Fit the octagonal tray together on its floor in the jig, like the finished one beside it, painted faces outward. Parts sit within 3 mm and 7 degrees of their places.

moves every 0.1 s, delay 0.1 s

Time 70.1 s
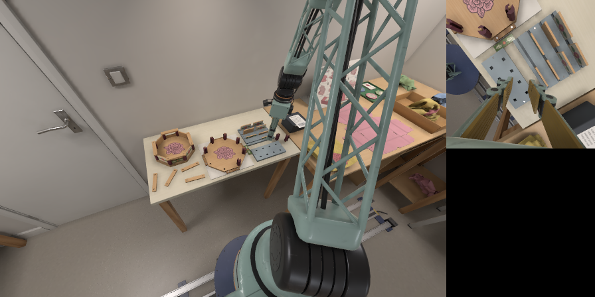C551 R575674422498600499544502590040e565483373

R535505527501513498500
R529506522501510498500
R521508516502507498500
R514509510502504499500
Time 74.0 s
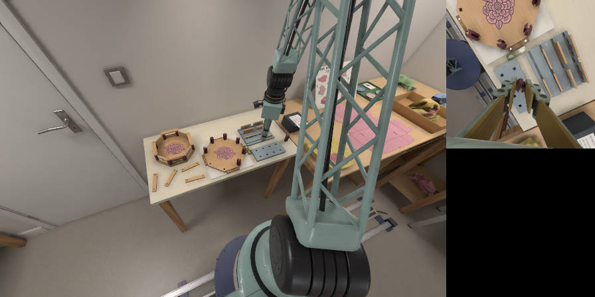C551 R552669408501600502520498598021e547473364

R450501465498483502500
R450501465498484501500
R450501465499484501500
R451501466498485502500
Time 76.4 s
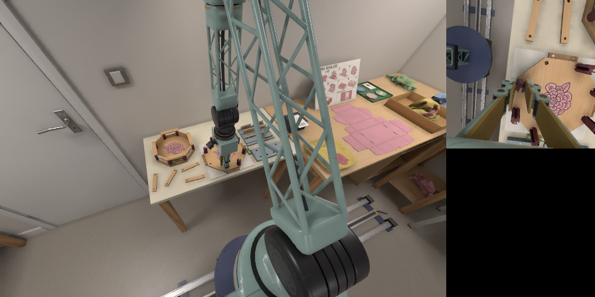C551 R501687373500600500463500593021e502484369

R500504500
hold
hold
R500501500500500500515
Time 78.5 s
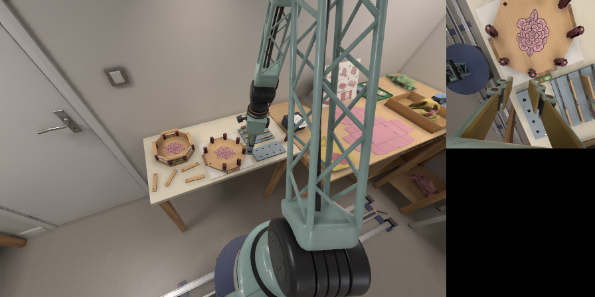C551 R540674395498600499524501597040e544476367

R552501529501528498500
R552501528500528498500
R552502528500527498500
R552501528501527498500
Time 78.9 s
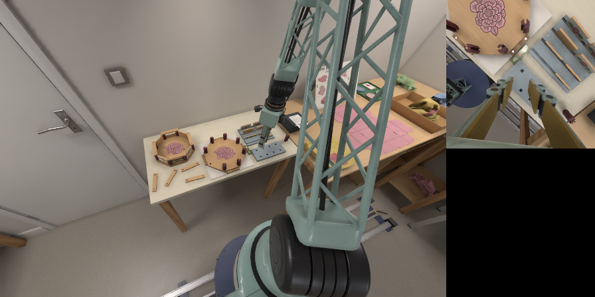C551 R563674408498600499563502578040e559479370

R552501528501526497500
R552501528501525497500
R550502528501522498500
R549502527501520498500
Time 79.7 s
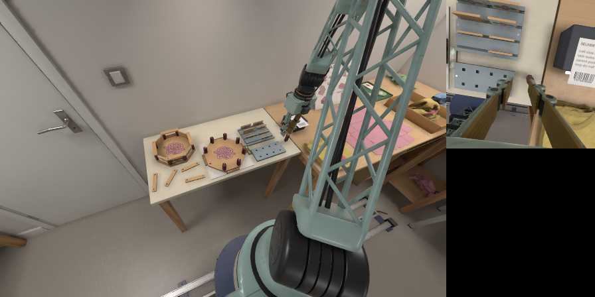C551 R598676427498600499594502535040e582488374

R509507505501503498500
R503503502
hold
hold
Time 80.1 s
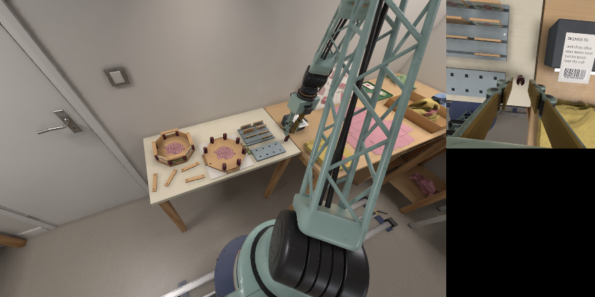C551 R601678429499600500595501531040e583490375

R500511500
R499521500500501500500
R499527500
R500522500
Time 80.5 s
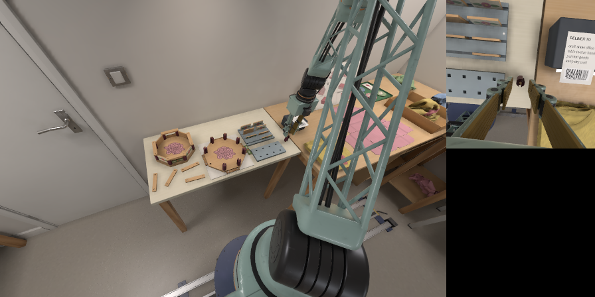C551 R601683429500600500595500531040e584494379

R500516499
R500512500500500500503
R500506500
R500502500
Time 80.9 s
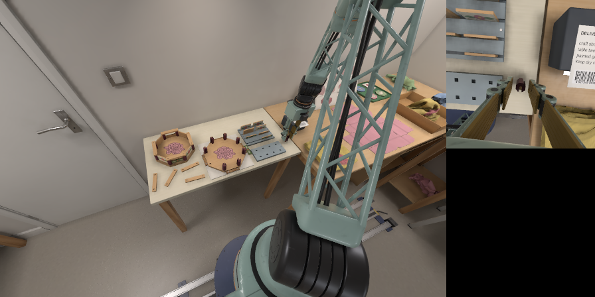C551 R601690429500600500595501531043e585498382

hold
R500500500501500500460
R500500500500500500460
R500500500500500500460
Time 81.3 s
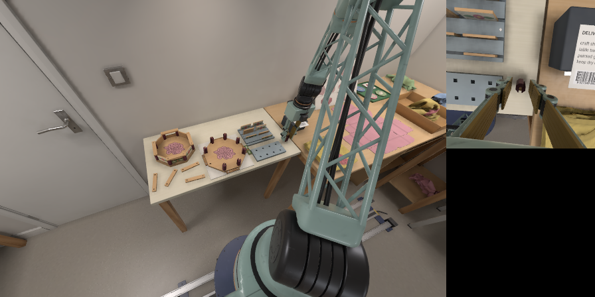C551 R601690429500600500595500531036e585498382

hold
hold
hold
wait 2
R499487499500499500500
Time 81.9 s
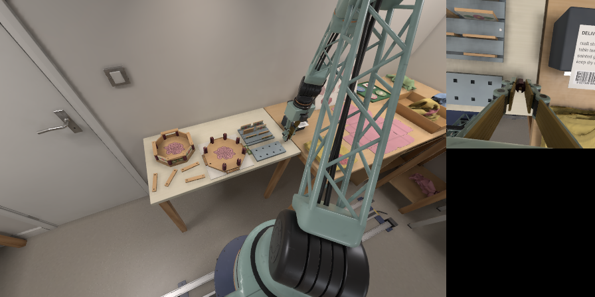C551 R601690429500600500595500531021e585498382

R497472498500498500500
R488458495500496500500
R477456492500494500500
R463464486499492500500
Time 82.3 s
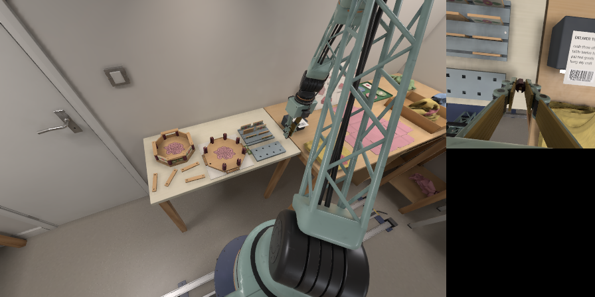C551 R598678427500600501594500534021e579487373

R453475481499492500500
R447489480499491500500
R445496479498490501500
R444500478498489502500
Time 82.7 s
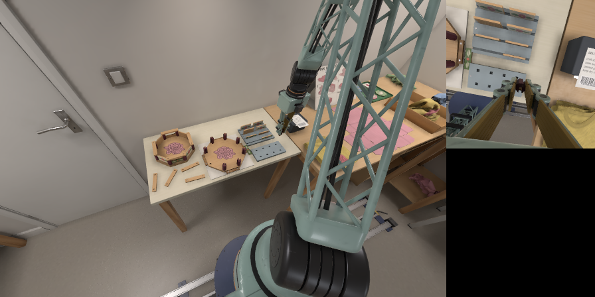C551 R579669420502600501589498546021e564478368

R444501478498489502500
R444500478499489502500
R444501478499489502500
R444500478499488502500
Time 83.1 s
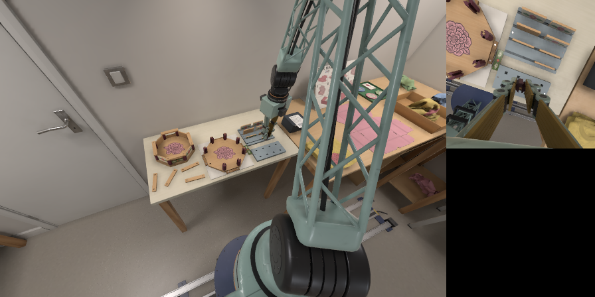C551 R556669411502600501581498559021e549475366

R444500478499488502500
R445500478499488502500
R444501477499488502500
R444501478499489502500
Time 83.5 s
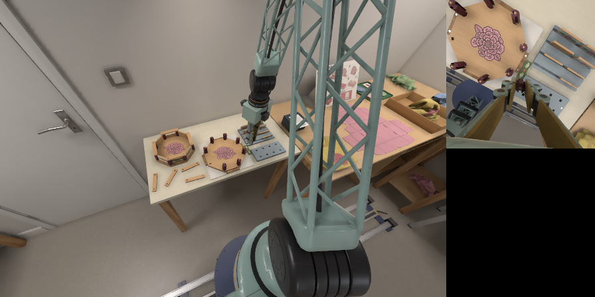C551 R533669402502600501570498572021e533472363

R444501478499489502500
R444501478499489502500
R444501478499489502500
R443502478499490502500
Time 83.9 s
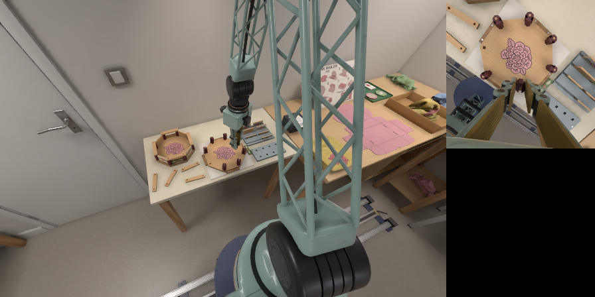C551 R508669392502600501556498583021e516471358

R444504479498490502500
R448511480498491502500
R453519482499492502500
R466527487499494503500
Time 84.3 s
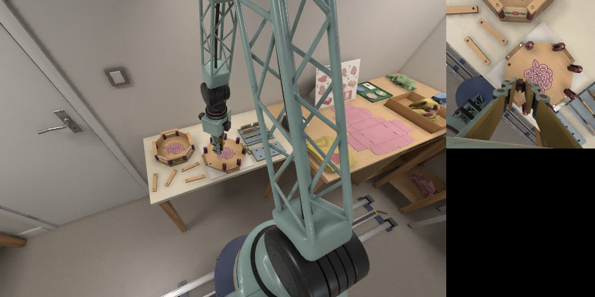C551 R489672385502600500546499589021e499474355

R479530491499496502500
R491527497499497502500
R496519499
R499510500
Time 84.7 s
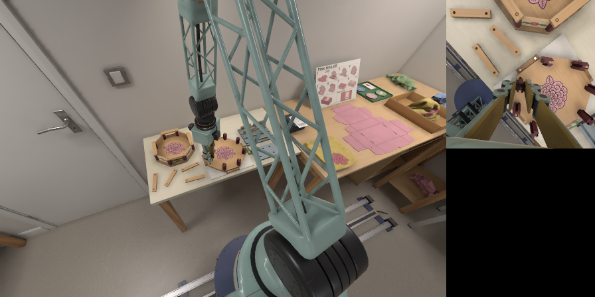C551 R481682382501600499540500591021e491483362

hold
hold
hold
R500501500
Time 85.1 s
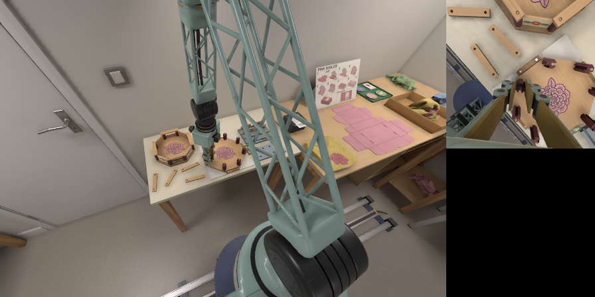C551 R481684382500600500541500591021e491483363

R500502500
R500503500
R500503500
R500505500
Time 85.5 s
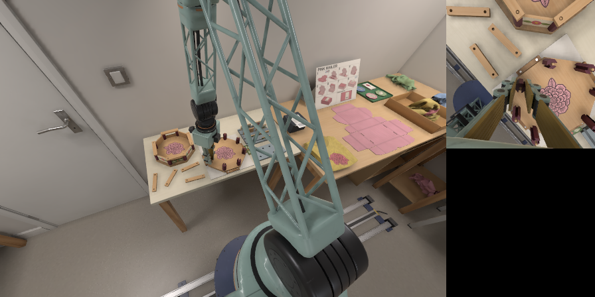C551 R481685382500600500540500591021e490484364

R500506500
R500506500
R500505500
hold
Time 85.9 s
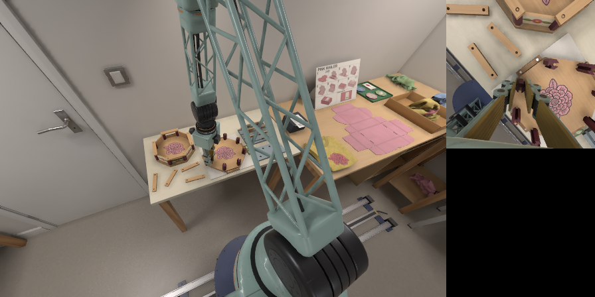C551 R481688382500600500540500591021e490486365

R500502500
hold
hold
R500501500500500500515
hold
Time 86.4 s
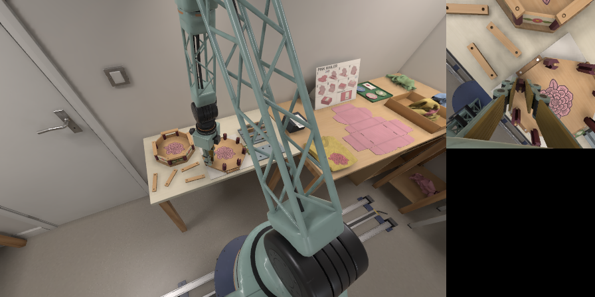C551 R481688382500600500540500591021e489486366

hold
R500500500
hold
hold
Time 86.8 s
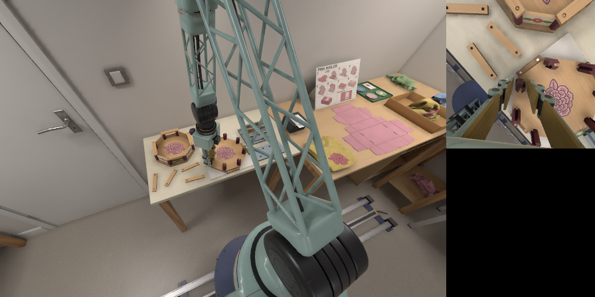C551 R481688382500600500540500591036e489486366

hold
R500485501
R502470503
R510461512501497500500
R518465524500493500496
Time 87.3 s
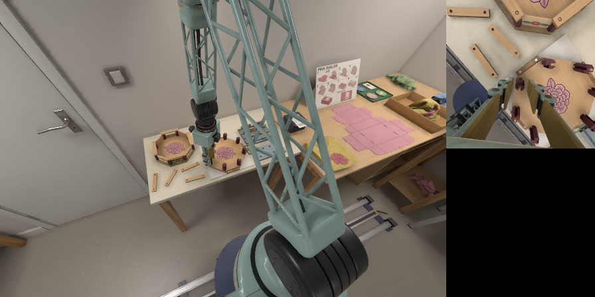C551 R481680383500600500540500592036e494478359

R527476535499490500500
R532486541499489500494
R534495545500488500500
R535498545501487499497
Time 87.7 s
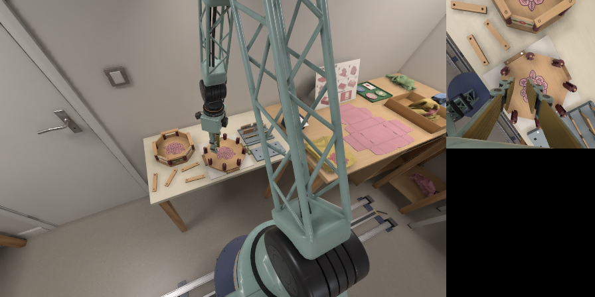C551 R492671397499600499527501596030e509475361

R535500544501486499500
R535502544501486499500
R535501544502486499500
R535500545502486499500
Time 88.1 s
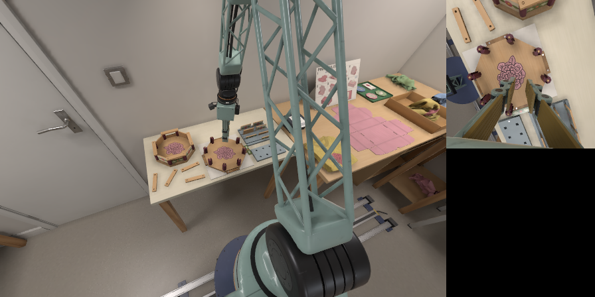C551 R508671417498600498505502600027e520479369

R535501545502485498500
R535502545502485498500
R535502544502486499500
R535501544502487499500
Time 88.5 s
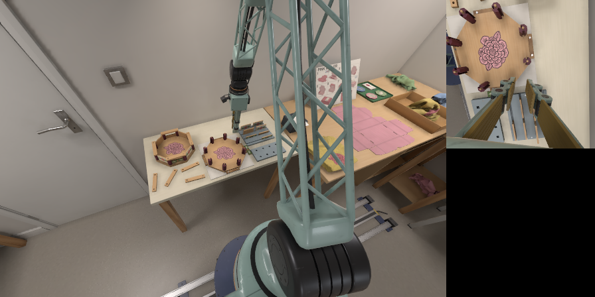C551 R520670433499600499486501599027e530485376

R534506543502488499500
R531511541502489499500
R525518533502491499500
R519522525502493499500
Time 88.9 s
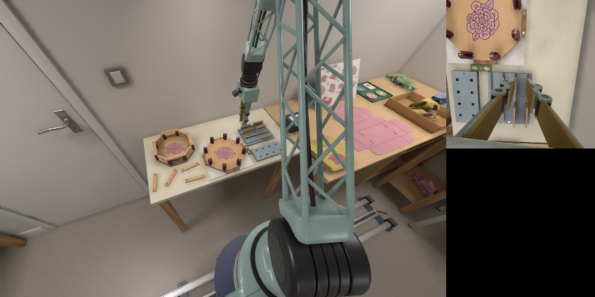C551 R534673450499600499470501595027e539493385

R511521514502495498500
R506519506
R501512502502499499500
hold
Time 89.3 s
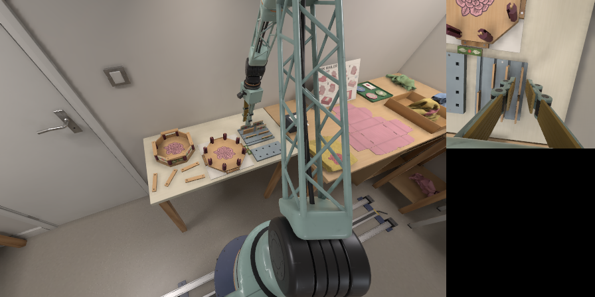C551 R538681455500600499464501593027e540499390

hold
hold
R500512500
R500522500
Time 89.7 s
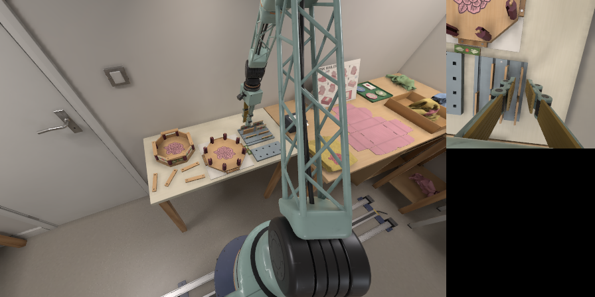C551 R538683455500600500464500593027e540500391

R500525500
R500517500
R500508500
hold
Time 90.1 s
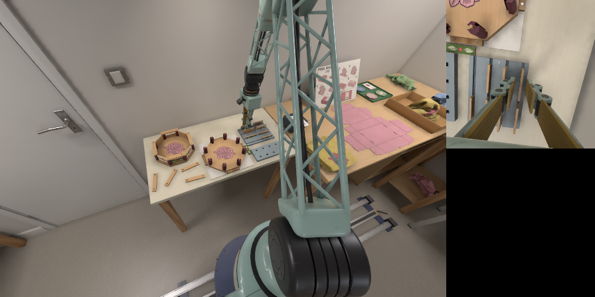C551 R538690455500600500464500593027e540505394

hold
R500499500500500500473
hold
hold
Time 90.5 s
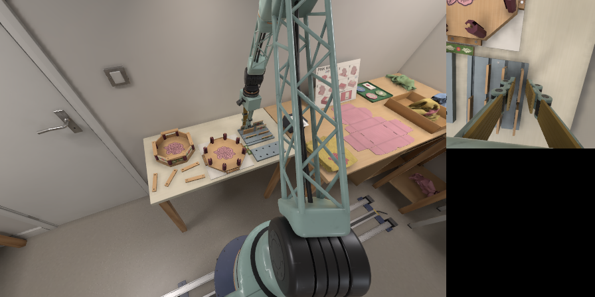C551 R538691455500600500464500593025e540505394

hold
hold
hold
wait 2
R500488500500501500500
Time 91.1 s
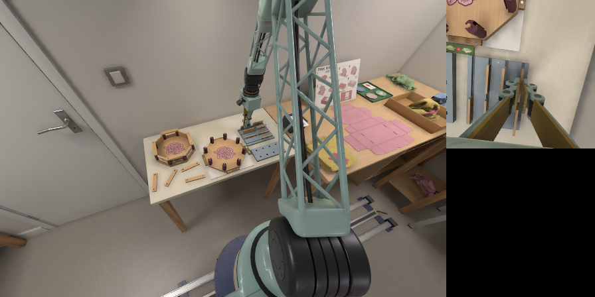C551 R538691455500600500464500593005e540505394

R499474498500502500500
R494460490500505500500
R489458481500508500500
R482464470499510500500
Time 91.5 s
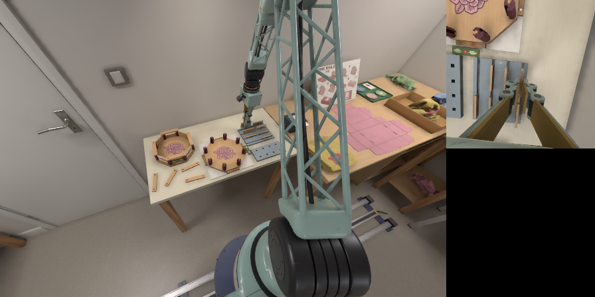C551 R536679453500600501469499595005e538494385

R476473461499511500500
R472487454498512500500
R471494451498513500500
R471499452498514501500
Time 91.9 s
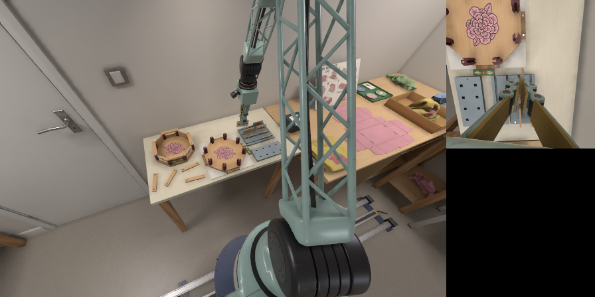C551 R525670434501600502487498599005e531483374

R471500451498515501500
R471500451498515501500
R471501451498515501500
R471501451497514501500
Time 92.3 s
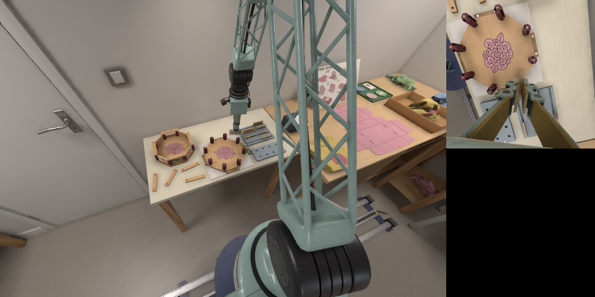C551 R513669415501600502509498600005e522477366

R471501451497514501500
R471501452498514501500
R471500452498513501500
R472501453498511501500
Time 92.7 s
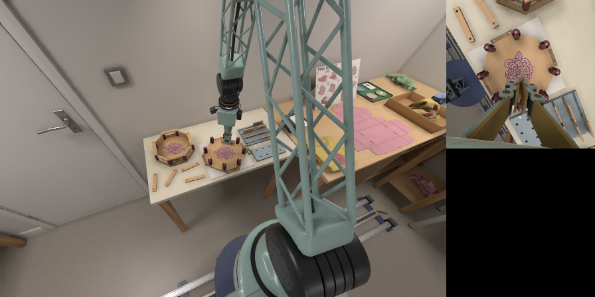C551 R503670397501600502526498597005e512473359

R474504457498510501500
R478506463498508501500
R483508471498506501500
R490511482
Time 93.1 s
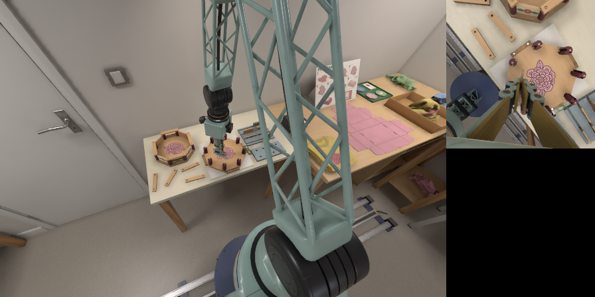C551 R493671381500600502538498592005e503472354

R495512492498502501500
R499509498
hold
R500500500
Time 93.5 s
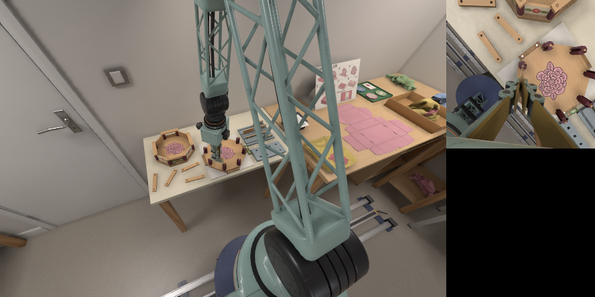C551 R491675377500600499541501591005e501475357

hold
hold
R500501500
R500502501
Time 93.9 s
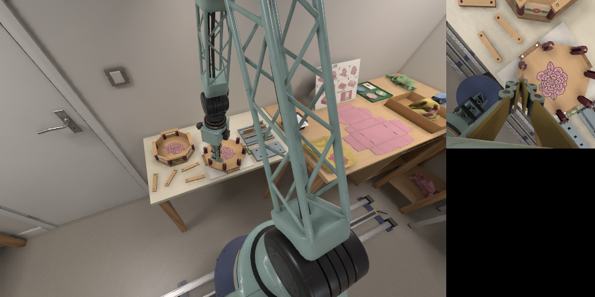C551 R491675377500600500541500591005e501475357

R500503501
R500503500
R500503500
R500503500
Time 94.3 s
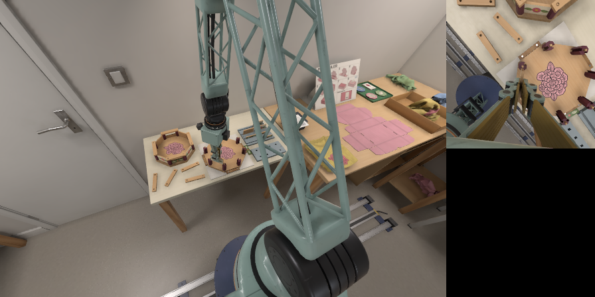C551 R491676377500600500541500591005e500476358

hold
hold
hold
R500507500
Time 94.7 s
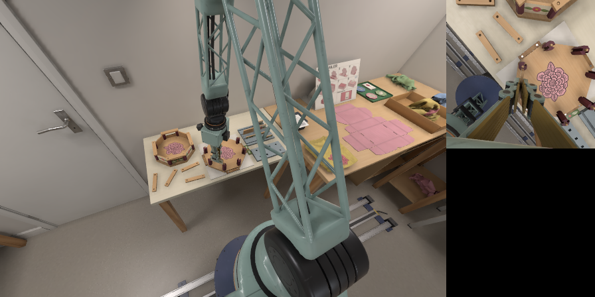C551 R491677378500600500541500591005e500476358

R500514500
R500519500
R500517500
R500514500501500500500
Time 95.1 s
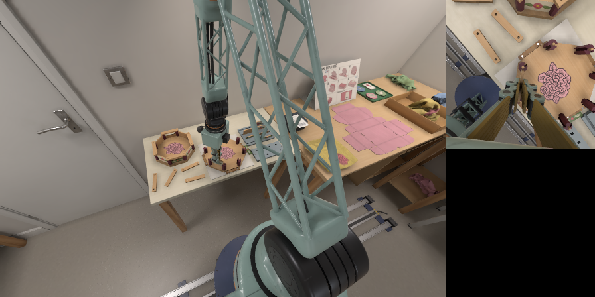C551 R491683377500600499541501591005e498481364

R500512500
R500508499
R500505500
R500502500
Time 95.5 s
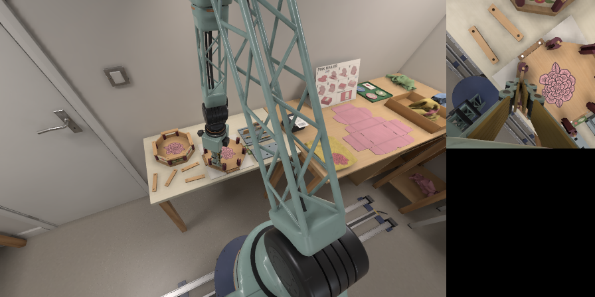C551 R491687377500600500541500591005e496485367

hold
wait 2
R500500500500500500514
hold
hold
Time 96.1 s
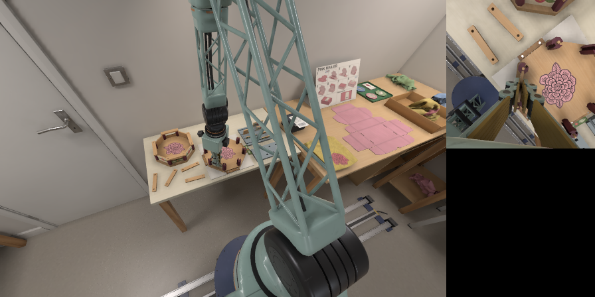C551 R491687377500600500541500591005e496485367

hold
hold
hold
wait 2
R500486500
